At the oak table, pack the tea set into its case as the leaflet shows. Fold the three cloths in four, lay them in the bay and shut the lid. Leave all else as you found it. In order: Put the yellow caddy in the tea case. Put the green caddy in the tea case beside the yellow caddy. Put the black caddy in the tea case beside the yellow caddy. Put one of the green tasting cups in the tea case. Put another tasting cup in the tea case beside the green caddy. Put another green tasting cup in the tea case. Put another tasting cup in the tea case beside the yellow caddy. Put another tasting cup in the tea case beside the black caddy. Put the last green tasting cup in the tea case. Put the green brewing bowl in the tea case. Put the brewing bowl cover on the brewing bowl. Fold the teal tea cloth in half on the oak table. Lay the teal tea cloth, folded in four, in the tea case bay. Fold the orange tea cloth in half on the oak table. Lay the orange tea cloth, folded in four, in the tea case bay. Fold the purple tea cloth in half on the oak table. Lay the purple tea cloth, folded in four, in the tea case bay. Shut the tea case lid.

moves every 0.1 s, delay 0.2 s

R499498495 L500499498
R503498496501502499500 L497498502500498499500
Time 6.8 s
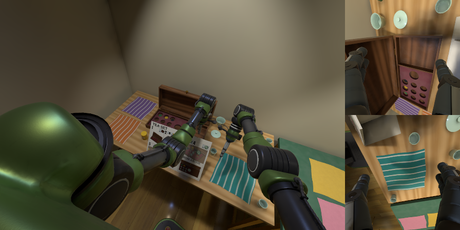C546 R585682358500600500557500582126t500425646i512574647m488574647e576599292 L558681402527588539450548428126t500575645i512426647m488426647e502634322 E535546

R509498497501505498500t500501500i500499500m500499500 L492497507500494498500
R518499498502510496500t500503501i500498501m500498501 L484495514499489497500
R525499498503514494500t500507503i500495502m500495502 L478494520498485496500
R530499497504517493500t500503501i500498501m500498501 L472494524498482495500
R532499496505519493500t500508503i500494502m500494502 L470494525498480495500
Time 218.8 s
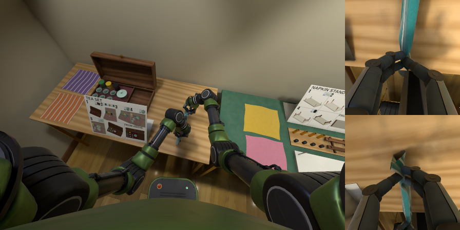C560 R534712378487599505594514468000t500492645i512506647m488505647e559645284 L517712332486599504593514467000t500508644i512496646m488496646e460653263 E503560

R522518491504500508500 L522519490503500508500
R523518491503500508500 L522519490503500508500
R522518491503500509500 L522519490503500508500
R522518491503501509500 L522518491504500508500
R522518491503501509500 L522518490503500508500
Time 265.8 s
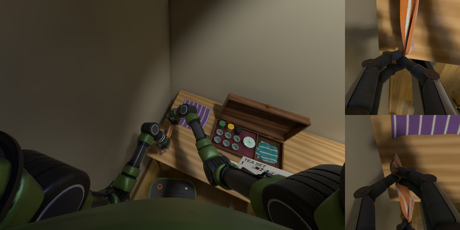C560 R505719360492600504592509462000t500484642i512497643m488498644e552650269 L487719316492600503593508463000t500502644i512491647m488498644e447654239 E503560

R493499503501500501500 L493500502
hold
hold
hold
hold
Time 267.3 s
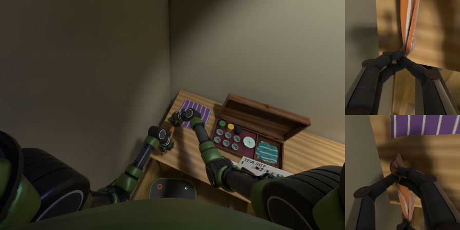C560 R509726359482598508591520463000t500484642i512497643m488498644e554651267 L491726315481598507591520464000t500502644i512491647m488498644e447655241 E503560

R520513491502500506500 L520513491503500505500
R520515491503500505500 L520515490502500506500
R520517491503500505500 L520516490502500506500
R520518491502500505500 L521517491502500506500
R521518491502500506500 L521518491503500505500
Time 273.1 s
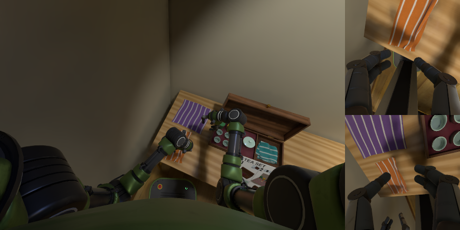C560 R563699346485599507579516441046t500468646i512531647m488531647e562655249 L514706308482598505598518494045t500532646i512470647m488470647e447655244 E503560

R537459493496512496500i500501500 L474465518500483496500
R542465488497512496500 L474465518501484496500t500502500i500498500m500498500
R546471484497512496500 L474465518501484496500
R548475481498512497500 L474465518501483496500t500502500i500498500m500498500
R549477480498512497500 L474465518500483496500m500498500
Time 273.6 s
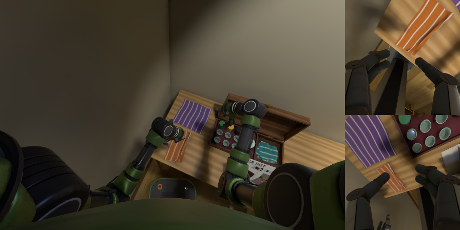C560 R579680344492600504568508427050t500466646i512533647m488532647e565654254 L503691316488599501597511520049t500534646i512468647m488468647e446655241 E503560

R549477480498512497500 L474465518500483496500t500502500i500498500m500498500
R549478480498513497500 L473465518501484496500i500498500m500498500
R545480481498512497500 L475468516501485496500i500498500m500498500
R539482483498510497500 L479472514501487496500
R529486486498507498500 L484478510500490497500
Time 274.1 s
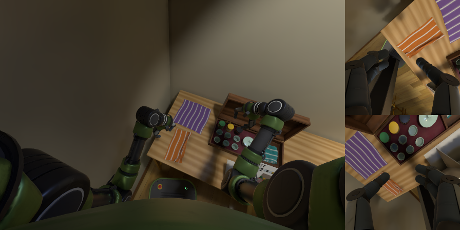C560 R601669336497600502553504415050t500466646i512533647m488533647e569653256 L491676324495600500589504544053t500536646i512466647m488466646e448655244 E503560

R520489490499505498500 L488484507500493498500
R512493494499503499500 L492490504500495499500
hold
hold
hold
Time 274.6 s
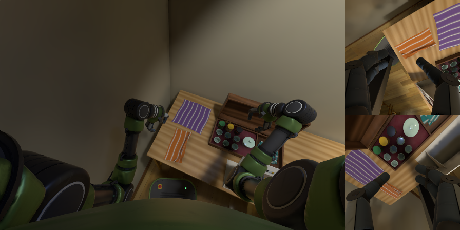C560 R614664331500600500543500410050t500466646i512533647m488533647e574652258 L485666329500600500582500557055t500536646i512465647m488465646e450655248 E503560

hold
B501498498
B502491493
B505481485
B507471477
B509462469
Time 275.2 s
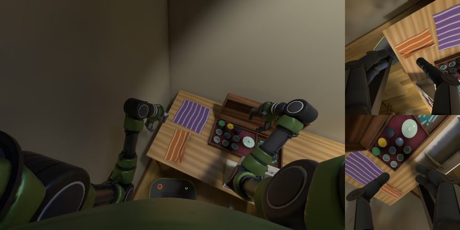C560 R615663331500600500543500410050t500466646i512533647m488533647e576652259 L485666330501600500581500558055t500536646i512465647m488464646e451655248 E503560

B510453463
B512447458
B513442454
B513440451
B513438450
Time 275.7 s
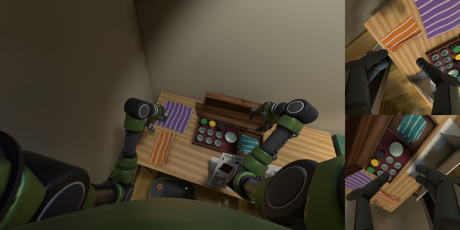C560 R615664331500600500543500410050t500466646i512533647m488533647e575652258 L485666329500600500581500558055t500536646i512465647m488464646e451655248 E503560

B513439450
B513441452
B512445455
B511450459
B509457465
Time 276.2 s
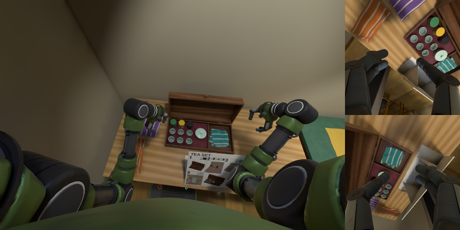C560 R614664331500600500543500410050t500466646i512533647m488533647e574652258 L484666329500600500581500558055t500536646i512465647m488464646e449655247 E503560

B508465472
B506475479
B504485487
R496498499 B502494495
hold
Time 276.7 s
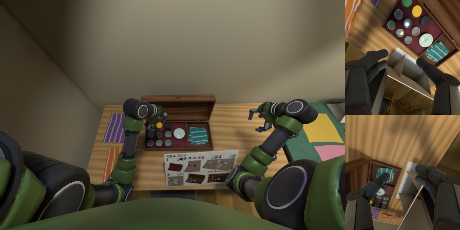C560 R613664331499600500543500410050t500466646i512533647m488533647e572652258 L483666329500600500581500558055t500536646i512465647m488464646e448655247 E503560

hold
hold
hold
hold
hold
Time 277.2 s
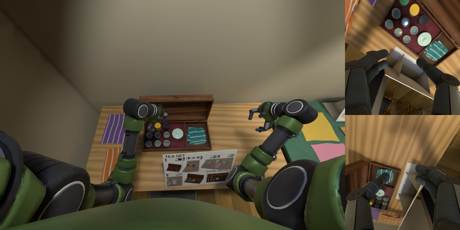C560 R614663331500600500543500410050t500466646i512533647m488533647e575652259 L485666329500600500581500558055t500536646i512465647m488464646e451655248 E503560

hold
hold
hold
L488502497500497500500
L477505494500494500500
